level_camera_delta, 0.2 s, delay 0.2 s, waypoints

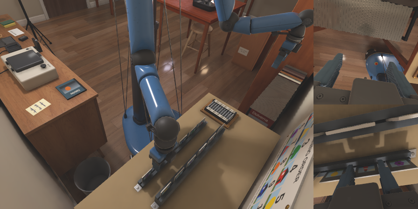R 56 682 329, 0 100 0, -70 1 -72, 49. L 671 534 834, 0 100 0, -70 0 -72, 94. Base. Camera 739, 4 73 68, 100 -5 0

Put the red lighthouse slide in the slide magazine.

R507450507499500499496 L500500500 B500500500
